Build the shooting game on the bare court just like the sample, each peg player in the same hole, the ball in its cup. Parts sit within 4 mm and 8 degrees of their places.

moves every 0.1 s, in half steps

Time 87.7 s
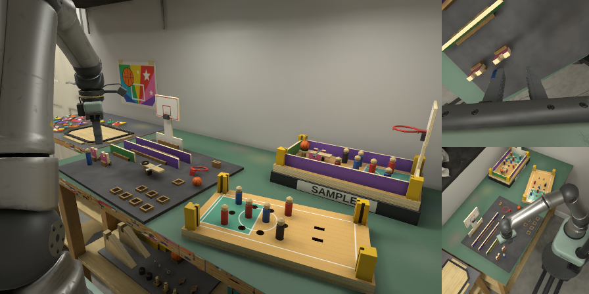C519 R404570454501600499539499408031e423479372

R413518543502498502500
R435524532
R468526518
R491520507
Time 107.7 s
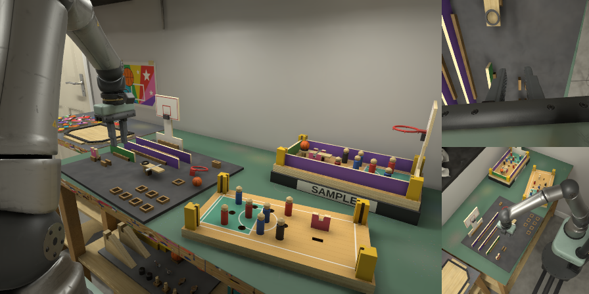C519 R420571453500600499442500418026e429478370

R395502561502504502500
R399504561502504502500
R408510558500504500500
R420518550500504500500
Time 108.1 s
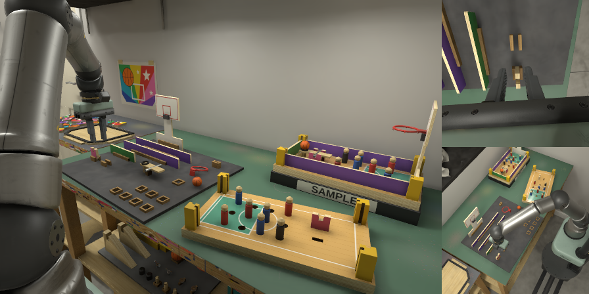C519 R396573467500600499440500420026e420487383

R442524535
R472526518
R493520505
R498508502
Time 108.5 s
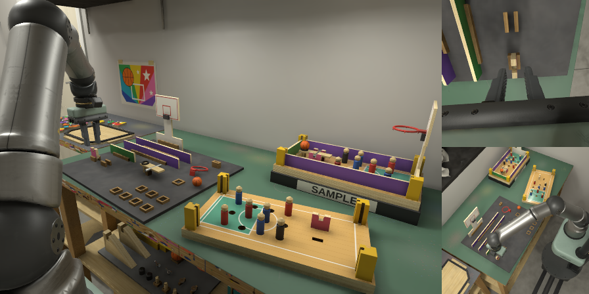C519 R390578471500600500439500421026e416492389

hold
hold
hold
R502512500500502500500
R502524502500504500500
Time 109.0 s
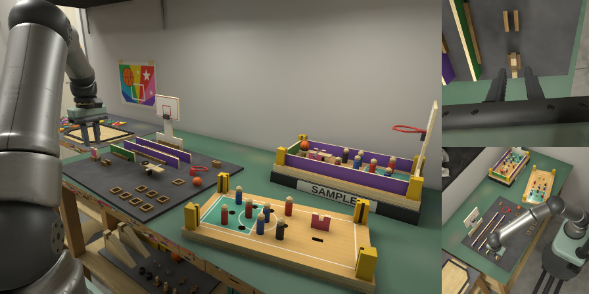C519 R390578471500600500439500421026e416492389

R502536502
R500540502
R500532500
R500520500
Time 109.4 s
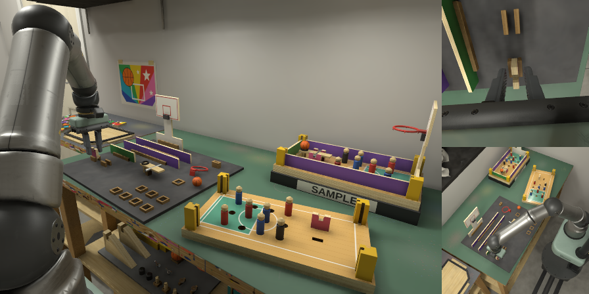C519 R390586472500600500438500422026e415494391

R500510500
R500504500
hold
hold
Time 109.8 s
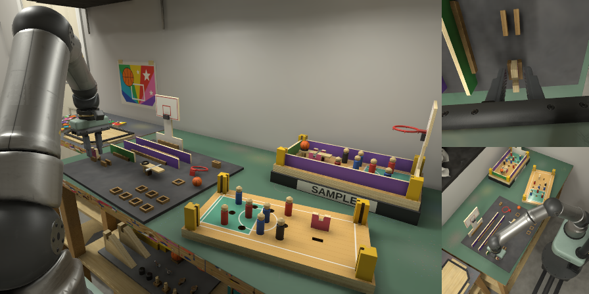C519 R390587471500600500438500422026e415495391

R500500500500500500474
hold
hold
hold
R500496500
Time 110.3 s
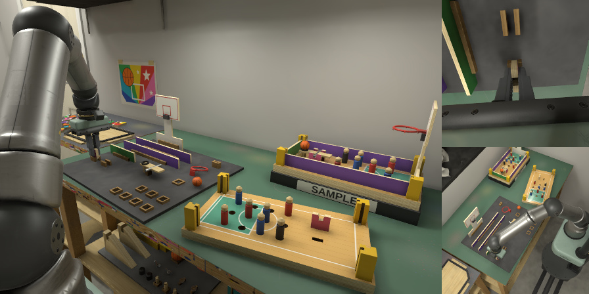C519 R390587471500600500438500422008e415495391

R500478500
R504458498
R528446480e525470473
R556444463498498502500
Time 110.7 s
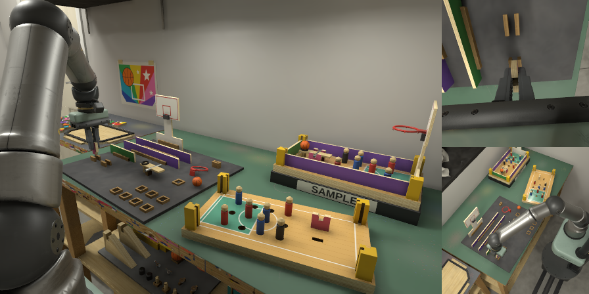C519 R391581471500600500438500422008e418491388

R582458445496496502500
R595476434494496503500
R604486429494496503500
R604490429494494503500
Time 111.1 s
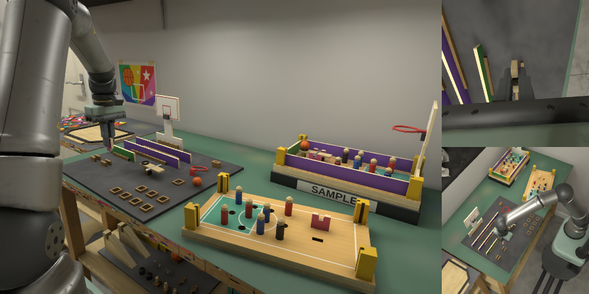C519 R413573456498600497440496420008e428481375

R604492429494494503500
R604492429494496503500
R606492428496496502500
R606492428496494502500
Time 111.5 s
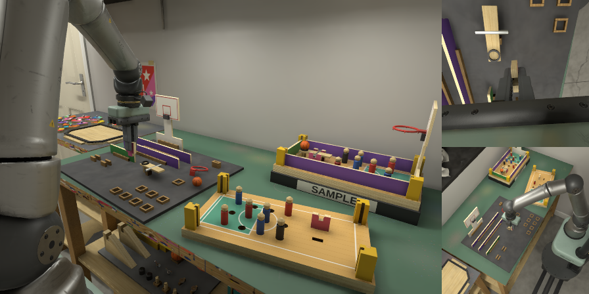C519 R436571440495600494444493418008e435474362

R604492429494494503500
R604492429494496503500
R604492429494496501500
R606490428494494501500
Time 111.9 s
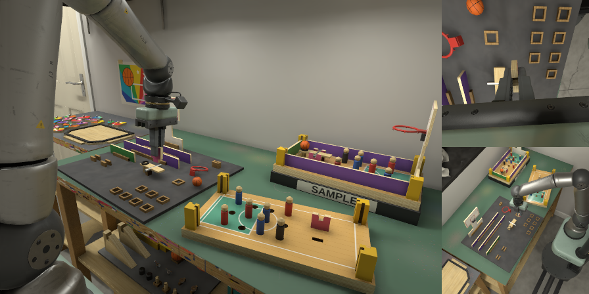C519 R459570424494599491447489416008e439471352

R606490430494494503500
R606492428496496502500
R604492429496496500500
R604492429494494501500
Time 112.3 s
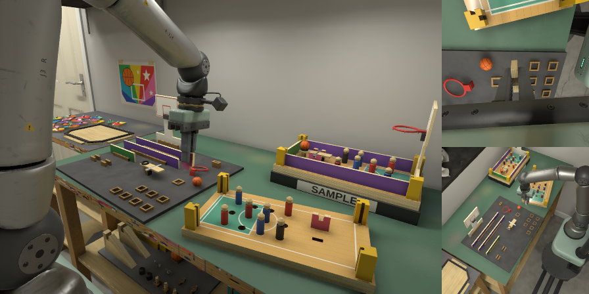C519 R482568409492599487451485414008e442470348

R606492430494494503500
R606492428494496503500
R604492429496496500500
R604492429496494500500
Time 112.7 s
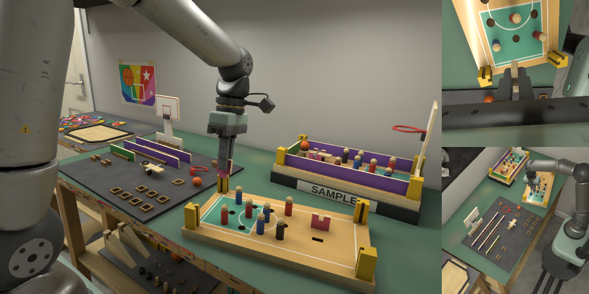C519 R502566395491598484454481413008e449471348

R606490428494494501500
R606492428494496501500
R604494431496496500500
R602498431496494502500
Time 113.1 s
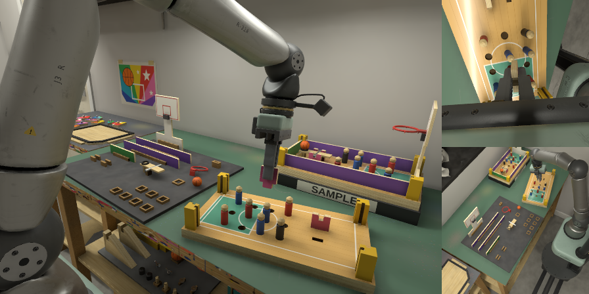C519 R528564377490598480458478412008e459475351

R595512434494494503500
R584528443
R561548458496498499500
R541560473498498498500
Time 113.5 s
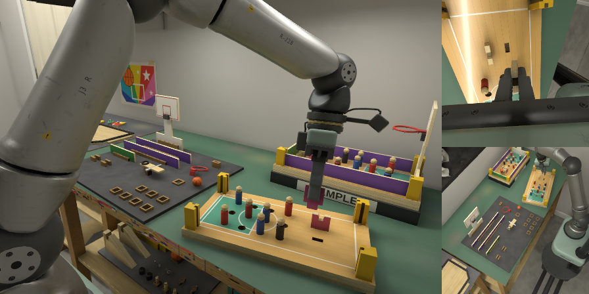C519 R545568366489597477460475412008e472481354

R521554487
R505538495
R500518500
hold
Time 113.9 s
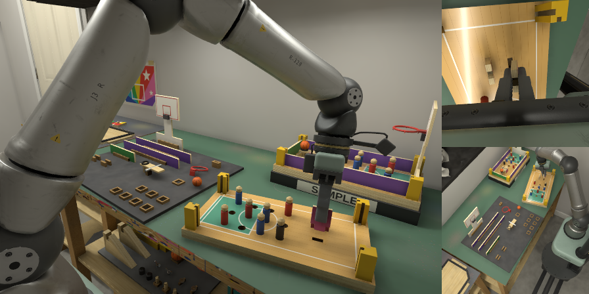C519 R549578363490597476461474412008e476484355

hold
R498516500
R498530500
R500530502
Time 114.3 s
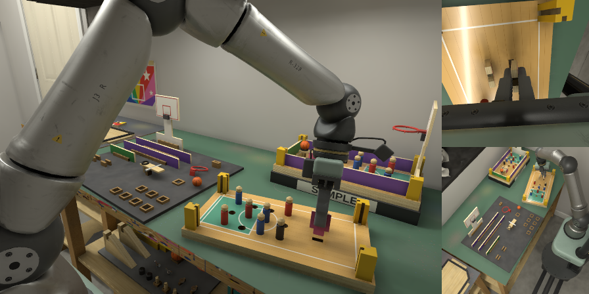C519 R549582363490597476461474412008e477484356

R500520502
R500512504502500500500
R502504504508500497500
R500502500521500491500
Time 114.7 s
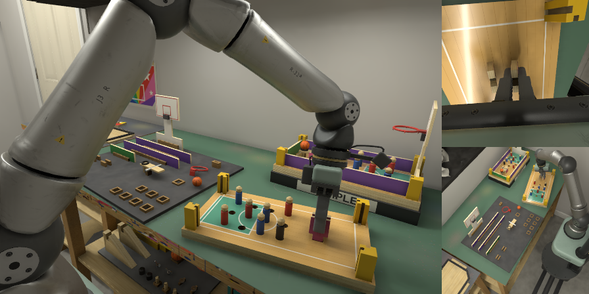C519 R549585364491597479461477411008e477485356

R498502496533500486500
R498504496529500488500
R500506496519500492500
R500510498
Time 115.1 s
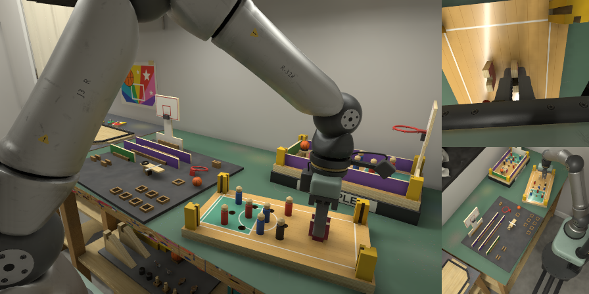C519 R549586363499600499460498408008e473480348

R498512498
R500510500500500500500
hold
hold
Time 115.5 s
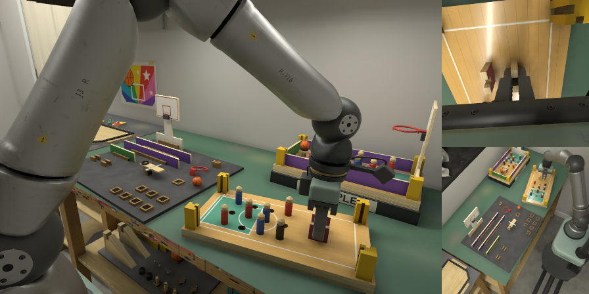C519 R549587363500600500460500408008e474480348

R500502500500500500518
hold
hold
hold
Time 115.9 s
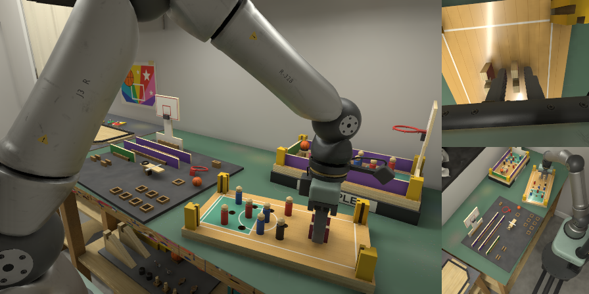C519 R549587363500600500460500408026e474480348

R500496498
R500480498
R496460502500498500500
R482440516500488500500
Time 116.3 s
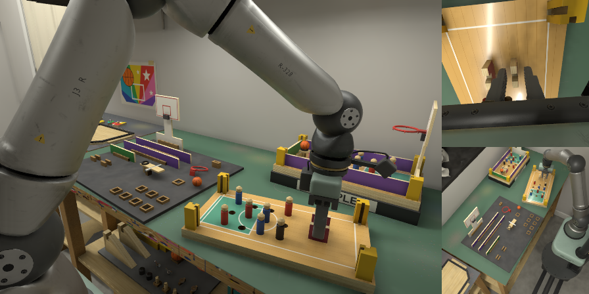C519 R548583363500600500460500408026e472479347

R462430533500476500500
R438446554500462500500
R420472568500450500500
R411490576500444500500
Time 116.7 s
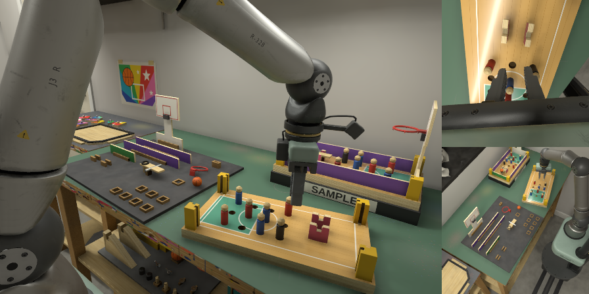C519 R536572374500600500487500401026e460474344

R409496576500444500500
R407500578500444502500
R407502578500444502500
R407502578500442500500
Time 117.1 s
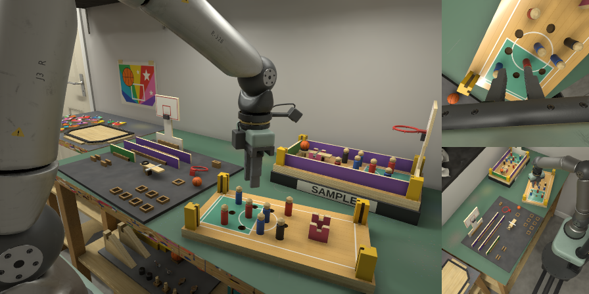C519 R515572391500600500530500404026e451471343

R407502578500442500500
R407502578500444502500
R407502578500444502500
R407502578500442500500
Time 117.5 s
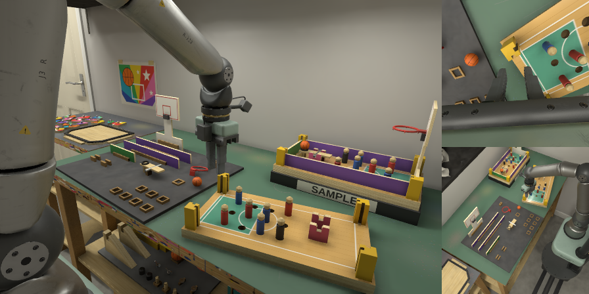C519 R495572408500600500568500426026e446470345

R409502578500442500500
R409502578500444502500
R407502578500444502500
R407502578502444500500
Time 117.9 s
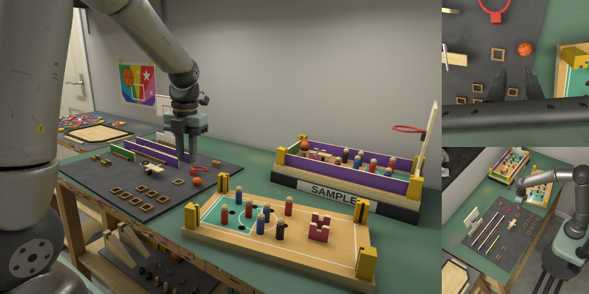C519 R474572425500600499593500462026e445472351

R409500580502444500500
R409502578500442500500
R407504578500442500500
R407502578500444502500
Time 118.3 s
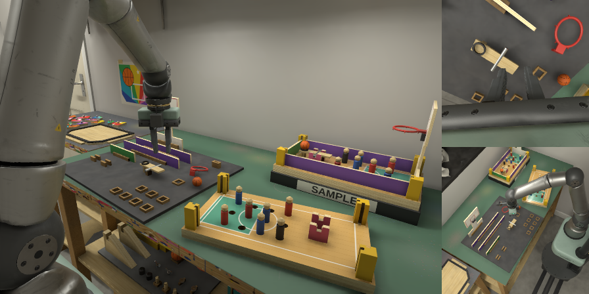C519 R454573442501600500600499505026e444475361

R409502578500444502500
R409502578500444500500
R407502578502444500500
R409504578502444502500
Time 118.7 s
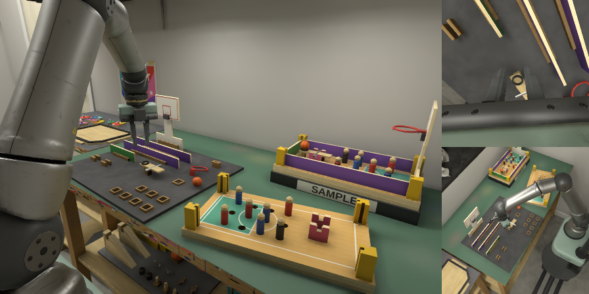C519 R436573457501600499591500542026e443482376

R414508573500446500500e493548571
R423516564500452500500
R438522552500462500500
R462526531502478500500
